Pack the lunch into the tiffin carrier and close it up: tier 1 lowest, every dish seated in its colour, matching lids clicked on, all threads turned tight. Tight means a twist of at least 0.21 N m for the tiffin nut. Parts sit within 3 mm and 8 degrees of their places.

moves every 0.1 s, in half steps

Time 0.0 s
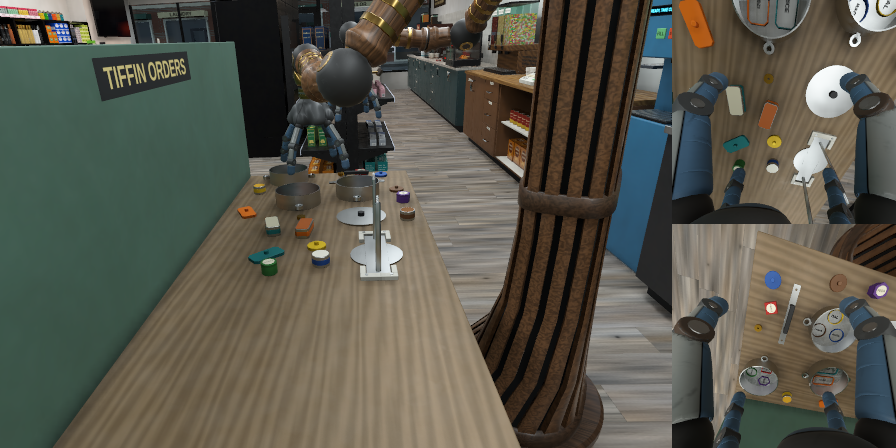C522 R512566694500600500448500415196t500390679i609500679m500609679r391500679e616501692 L478582579500600500552500585196t500610679i610500679m500390679r390500679e504517477

R502498499 L501498497
R502498499 L500488487500498500500
L499474469500492500500
L499454448500486500500
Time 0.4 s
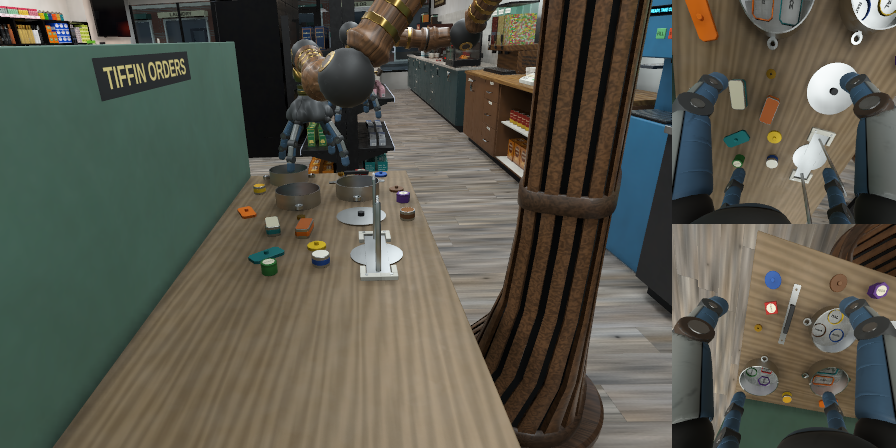C522 R512566694500600500448500415196t500390679i609500679m500609679r391500679e616501692 L478578574500600500549500587196t500610679i610500679m500390679r390500679e505517475

L496438429500482500500e514492449
L495426414500478500500e515486440
L495420405499476498500e519486438
L493416402499476498500e521488441
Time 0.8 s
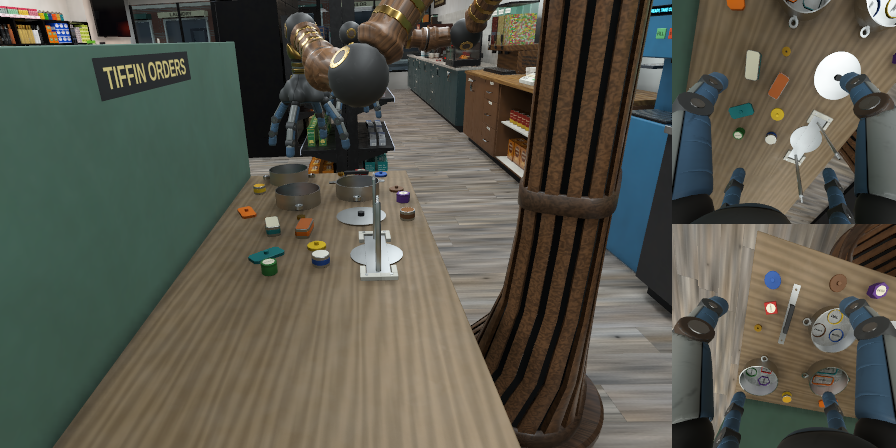C522 R512566694500600500448500415196t500390679i609500679m500609679r391500679e616501692 L476562556500600501533499594196t500610679i610500679m500390679r390500679e510515461

L492416400497474499500e520486444
L493416402497474499500e518484449
L494414404497474499500e513476448
L493414402497474499500e499452435
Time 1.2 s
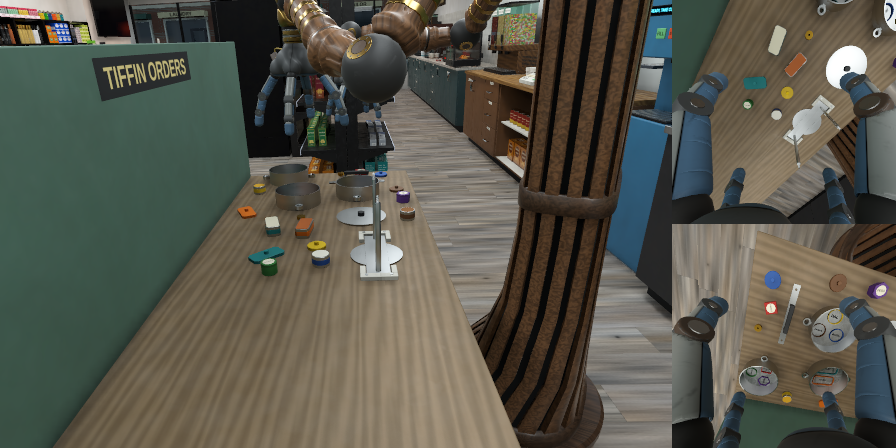C522 R512566694500600500448500415196t500390679i609500679m500609679r391500679e616501692 L475545537499600501517499599196t500610679i610500679m500390679r390500679e516512447

L492414400499476498500e491428421
L492414400498476496500e492422418
L494414401498474496500e500422423
L494414404499474498500e508420426
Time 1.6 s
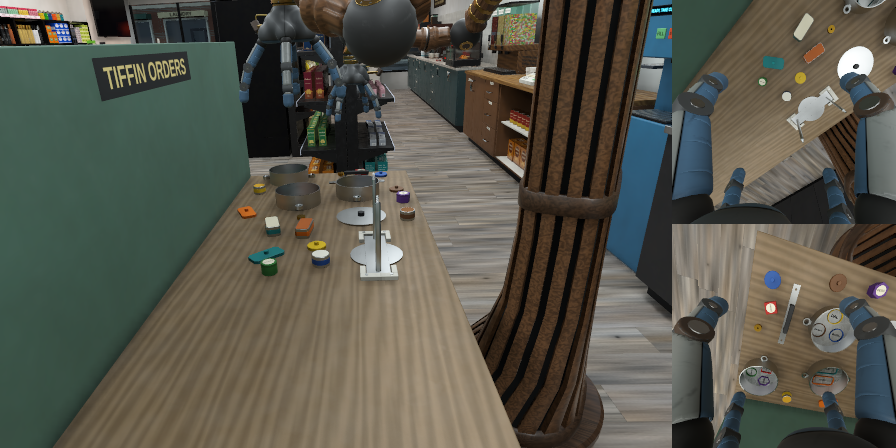C522 R512566693500600500448500415196t500390679i609500679m500609679r391500679e616501692 L473525513500600501495499600196t500610679i610500679m500390679r390500679e517497429

L494414404499474498500e514420429
L494412404499474498500e519420433
L494414404497476499500e523420438
L495420410497476499500e527404436
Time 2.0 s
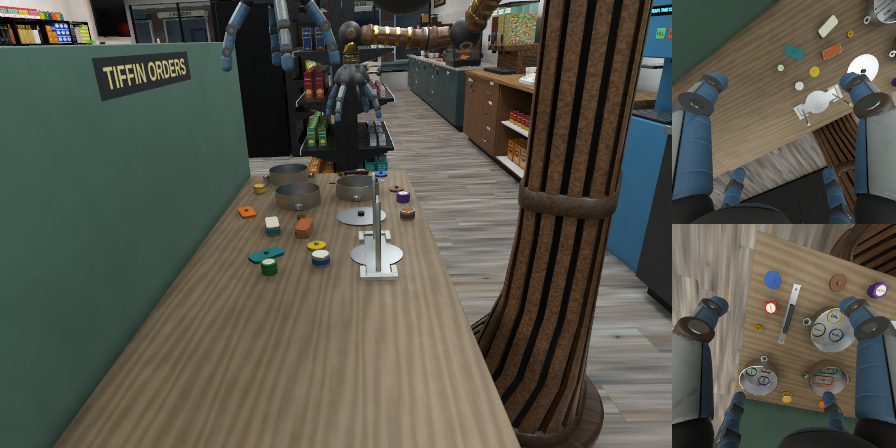C522 R512566693500600500448500415196t500390679i609500679m500609679r391500679e616500692 L471506492500600500477500597196t500610679i610500679m500390679r390500679e523480414

L496426420500478500500e533380430
L498438433500482500500e535374438
L499452448499488498500e529398457
L501470468500492500500e518436479
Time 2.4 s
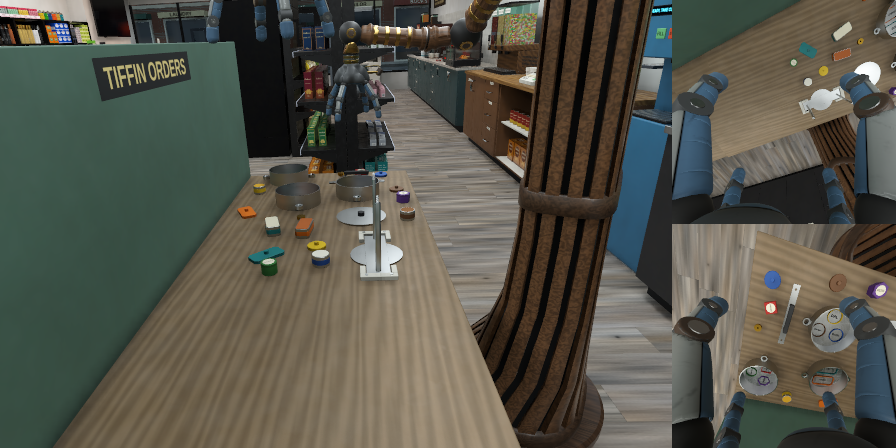C522 R512566693500600500448500415196t500390679i609500679m500609679r391500679e616500692 L470495479500600500466500594196t500610679i610500679m500390679r390500679e531455401

L501486488500496500500e506472490
L502496499
hold
hold
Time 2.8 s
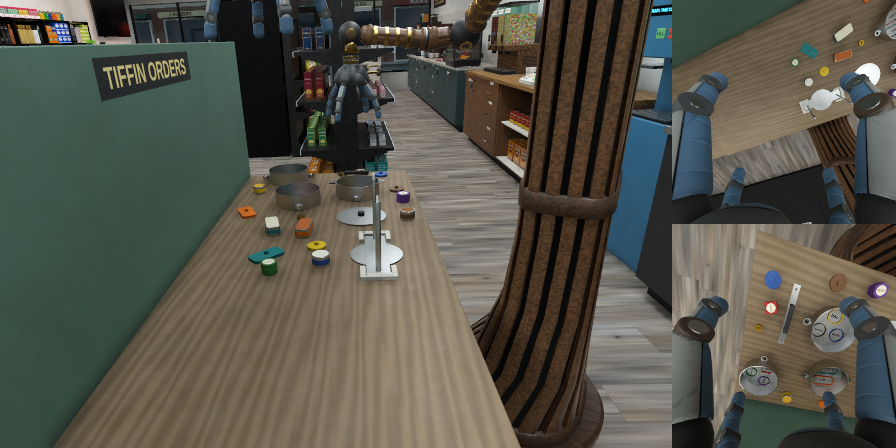C522 R511566694500600500448500415196t500390679i609500679m500609679r391500679e616501692 L469493478500600500464500593196t500610679i610500679m500390679r390500679e532451399

hold
hold
hold
hold
L505496502
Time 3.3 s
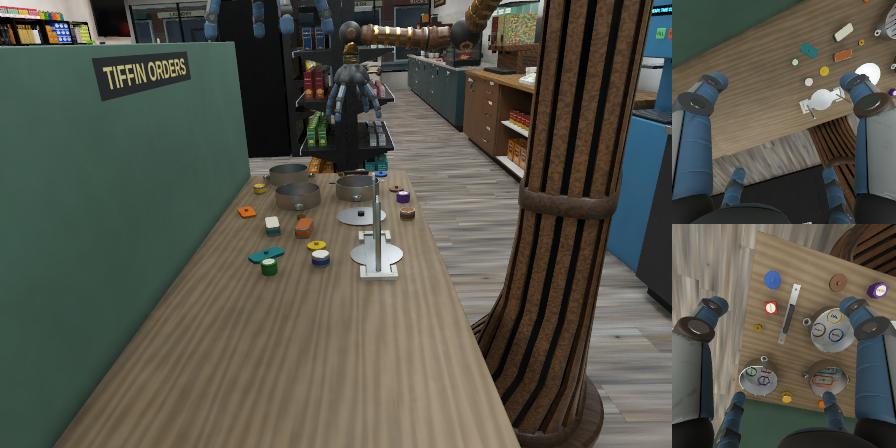C522 R512566693500600500448500415196t500390679i609500679m500609679r391500679e616501692 L470493477500600500464500593196t500610679i610500679m500390679r390500679e533451399

hold
L505498502
hold
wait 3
L504502500
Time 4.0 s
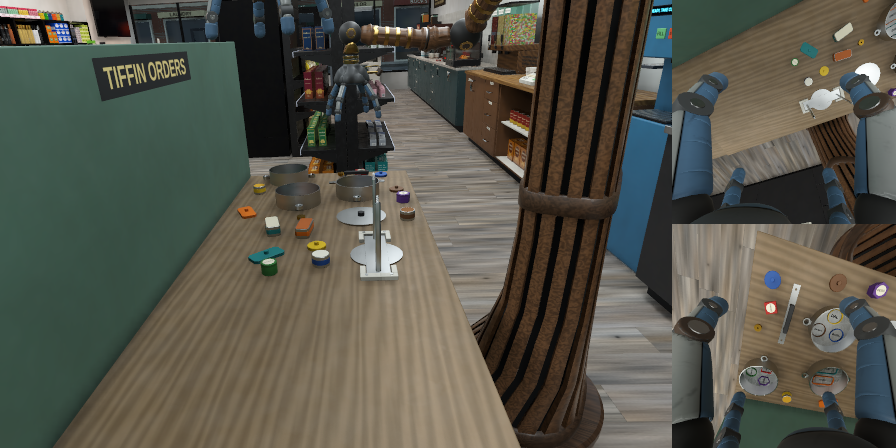C522 R512566693500600500448500415196t500390679i609500679m500609679r391500679e616501692 L470493478500600500464500593196t500610679i610500679m500390679r390500679e533451399

Re496504502 L504506500e495508503
L503508501e491514505
Re496508505 L503510501e492514502
R503496501e496510505 L503514501e494514501
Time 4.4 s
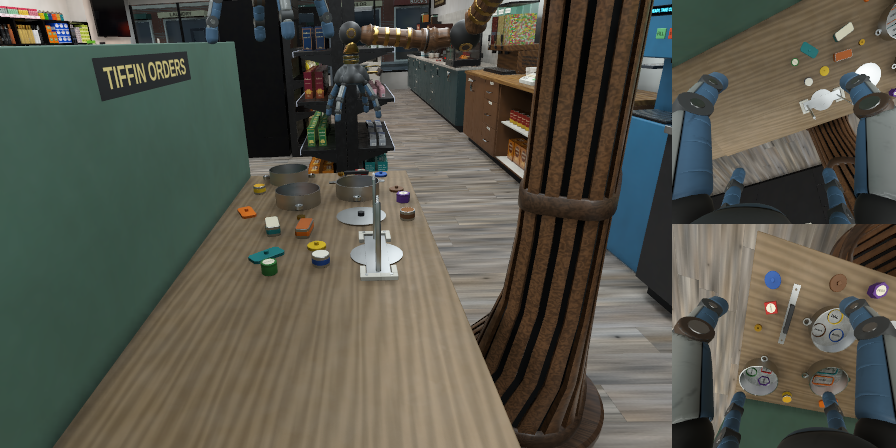C522 R512566694500600500448500415196t500390679i609500679m500609679r391500679e616502693 L470496477500600500464500593196t500610679i610500679m500390679r390500679e533454399

Re496514505 L505518502e494518501
Re494514506 L505520502e495522503
Re494514506 L504524500e495526503
Re493516508 L503526501e495528503
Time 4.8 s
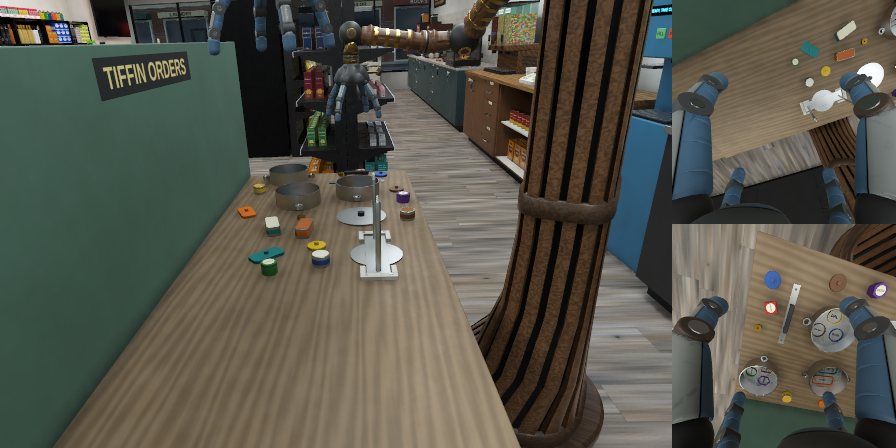C522 R512566693500600500448500415196t500390679i609500679m500609679r391500679e616505694 L470501478500600500464500593196t500610679i610500679m500390679r390500679e533459399

Re493518508 L503528501e494530501
Re493520508 L503530501e494532501
Re491522509 L504532500e494534501
Re491522509 L505534502e495538503
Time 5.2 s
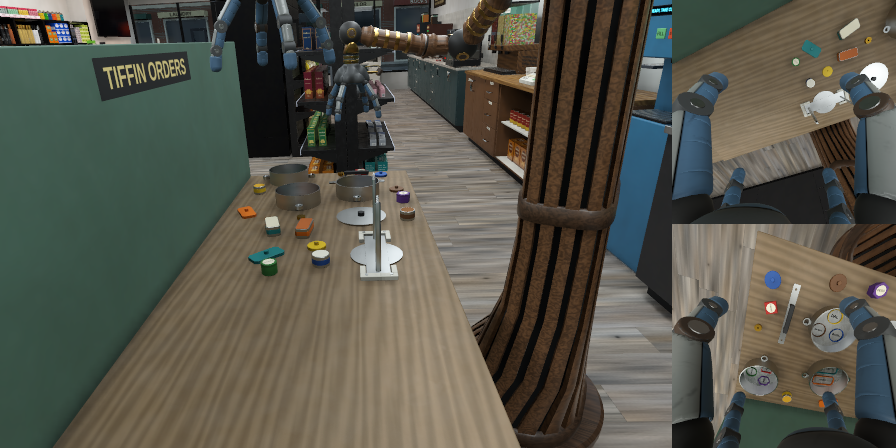C522 R512566693500600500448500415196t500390679i609500679m500609679r391500679e615510696 L470508477500600500464500593196t500610679i610500679m500390679r390500679e533466399

Re491522509 L505536502e495538503
Re491522509 L503538501e495540503
Re491524509 L503540501e495542503
R503498501e490522510 L503540501e495542503
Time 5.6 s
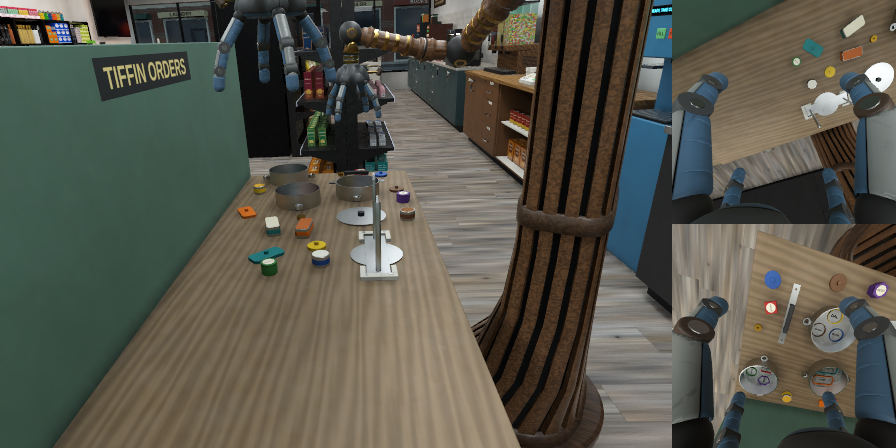C522 R512566693500600500448500415196t500390679i609500679m500609679r391500679e614515698 L470517478500600500464500593196t500610679i610500679m500390679r390500679e533475399

Re490522510 L503542501e495542503
Re489524508 L504542500e496542502
Re490524507 L504544500e496544502
Re489522508 L503544501e495544503
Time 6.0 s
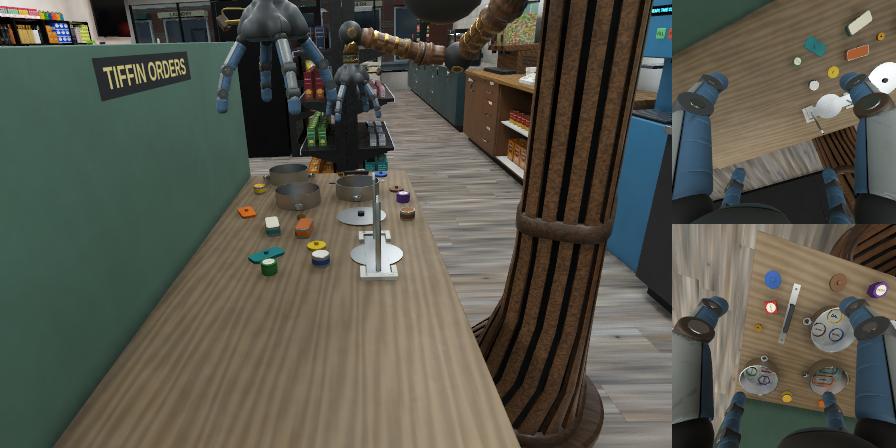C522 R512565693500600500448500415196t500390679i609500679m500609679r391500679e613521699 L470527477500600500464500593196t500610679i610500679m500390679r390500679e533485399

Re489522508 L503542501e495542503
Re489522508 L503536501e494540501
Re489522508 L504538500e495540503
Re489520508 L504540500e495540503
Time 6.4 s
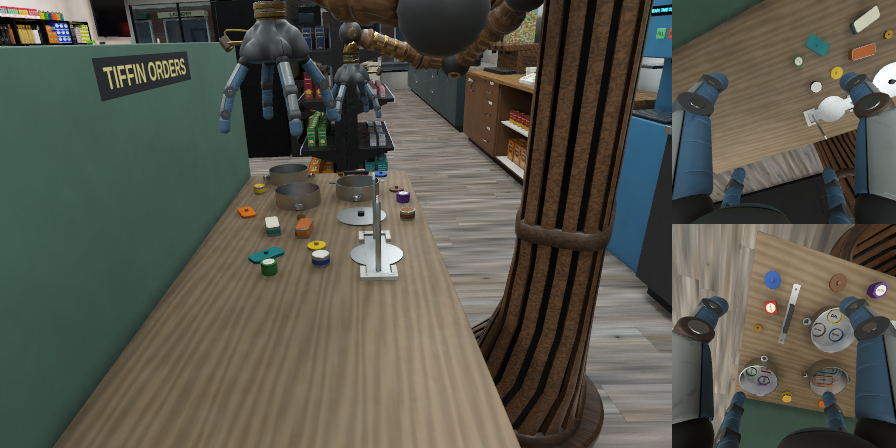C522 R512566693500600500448500415196t500390679i609500679m500609679r391500679e611526701 L470535477500600500464500593196t500610679i610500679m500390679r390500679e533494399

Re489520508 L503538501e495540503
Re489520508 L503538501e495540503
Re489520508 L504538503e494540501
Re488520507 L503536501e494540501
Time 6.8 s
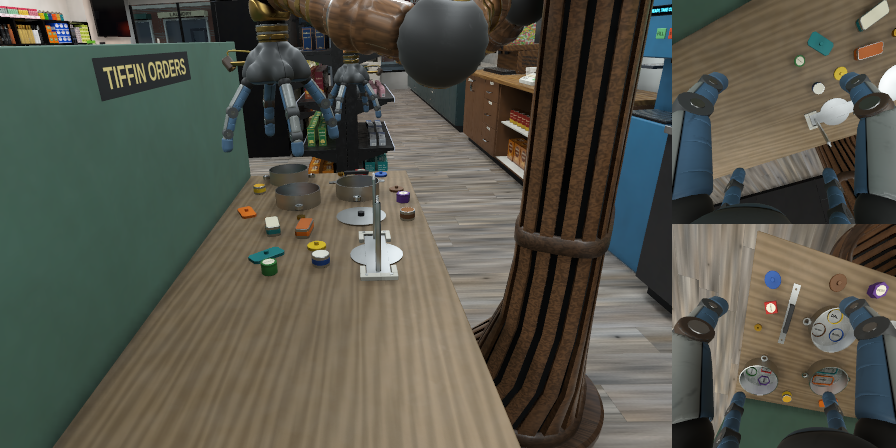C522 R512565693500600500448500415196t500390679i609500679m500609679r391500679e609530703 L470545478500600500464500593196t500610679i610500679m500390679r390500679e533503399

Re488520507 L503536501e495540503
Re488520507 L504536500e495538503
Re489516508 L504534500e494538501
Re490512510 L503530501e492536502
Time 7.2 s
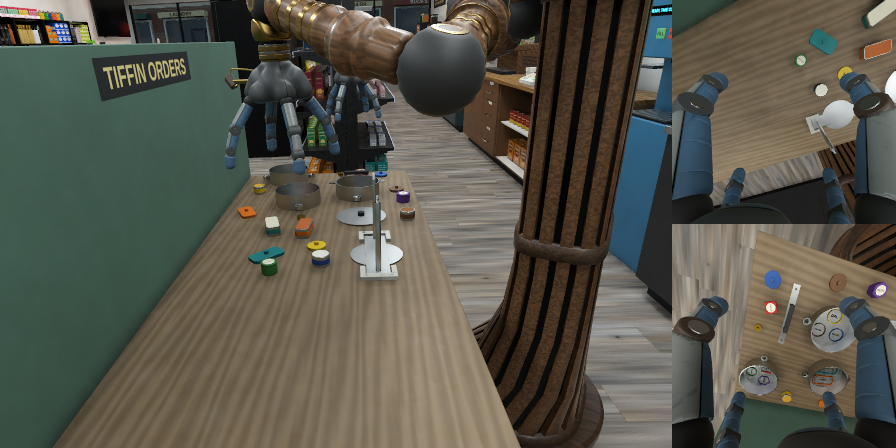C522 R512565693500600500448500415196t500390679i609500679m500609679r391500679e607535705 L470554477500600500464500593196t500610679i610500679m500390679r390500679e533512399

R503500501e492508511 L503528501e492532502
Re496504509 L503526501e494528501
Re497502506 L503524501e495526503
Re497502506 L503522501e495524503
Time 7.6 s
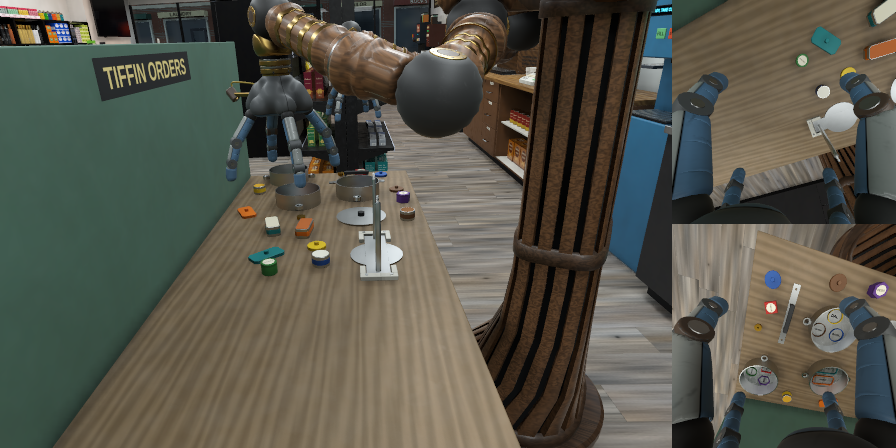C522 R512565693500600500448500415196t500390679i609500679m500609679r391500679e606536707 L470560478500600500464500593196t500610679i610500679m500390679r390500679e533518399

Re497502506 L504520500e495520503
L504516500e495516503
R503500501e496502502 L503512501e495514503
Re496502502 L503510501e495512503
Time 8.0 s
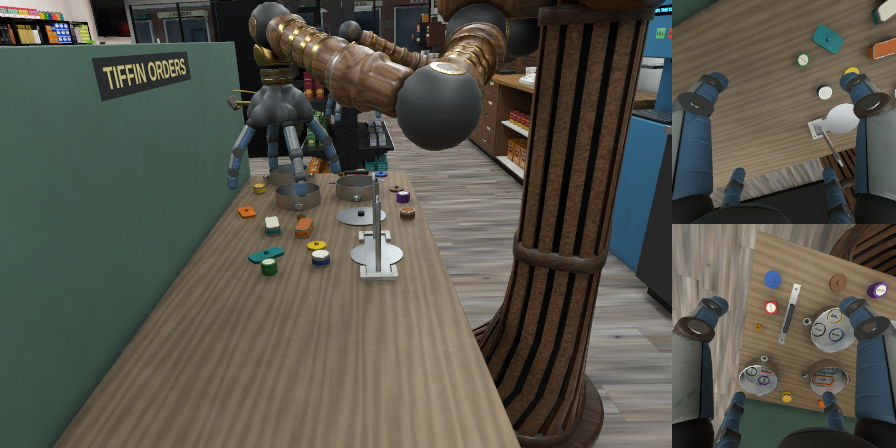C522 R511565693500600500448500415196t500390679i609500679m500609679r391500679e606536708 L470564477500600500464500593196t500610679i610500679m500390679r390500679e533522399

L503506501
L503502501
hold
hold
hold
